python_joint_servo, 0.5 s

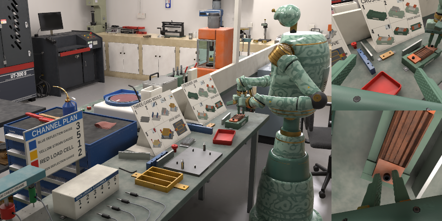R joints 33 20 -63 101 76 -119 158, 351 -76 863, 0 0 -100, 82 58 0, 21. L joints -51 16 25 138 101 -47 108, 262 265 1014, 78 -51 -35, -61 -75 -27, 110. Torso joints 435. Base. Camera -482 2400 1669, 47 -83 -29, -87 -49 -1
right.servo_j([0.583, 0.350, -1.095, 1.754, 1.331, -2.083, 2.761])
right.gripper.move(0.021)
left.servo_j([-0.895, 0.273, 0.435, 2.412, 1.768, -0.829, 1.888])
left.gripper.move(0.110)
torso.move(0.435)
base.move(0.000, 0.000, 0.000)

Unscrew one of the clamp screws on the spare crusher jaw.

right.servo_j([0.595, 0.355, -1.108, 1.754, 1.338, -2.073, 2.666])
right.gripper.move(0.000)
